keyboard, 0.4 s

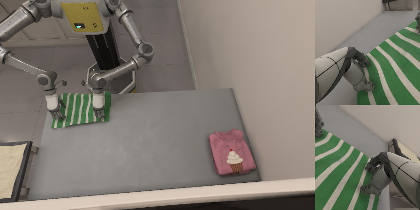R -576 1027 456, 6 100 -2, 8 -2 -100, 55, tips 13 14 134, 25 86 135, 7 85 135, -11 85 132. L -347 1027 467, -5 100 -2, -8 1 100, 59, tips 12 -11 134, 25 -86 135, 6 -86 135, -11 -82 132. Base. Camera 1844, 3 89 45, 100 -3 0

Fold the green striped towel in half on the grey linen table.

R> d2 s25 z12 thumb -1 -2 0 L> d2 r1 s26 x2 thumb 1 2 0 ring 0 1 0
